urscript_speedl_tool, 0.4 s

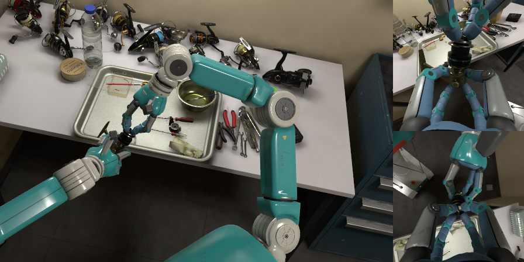R -52 859 705, -45 83 -32, -54 3 84, 13, tips 0 -12 120, 15 0 122, 0 15 122, -16 0 122. L -89 925 674, 33 54 77, 89 -46 -5, 28, tips 0 22 123, 25 0 122, 0 -19 122, -16 0 121. Camera 1097, 10 77 64, 99 -13 0

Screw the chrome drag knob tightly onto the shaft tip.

speedl(in_tool([-0.002, -0.001, -0.001, 0.00, -0.01, 2.15]), a=5) # right
rq_move(255) # right
set_thumb([0.000, 0.000, 0.000]) # right
set_index([0.000, 0.000, 0.000]) # right
set_middle([0.000, 0.000, 0.000]) # right
set_ring([0.000, 0.000, 0.000]) # right
speedl(in_tool([0.000, 0.000, 0.000, 0.00, 0.00, 0.00]), a=5) # left
rq_move(229) # left
set_thumb([0.000, 0.007, 0.007]) # left
set_index([0.020, 0.000, 0.017]) # left
set_middle([0.000, -0.012, 0.010]) # left
set_ring([-0.014, 0.000, 0.009]) # left
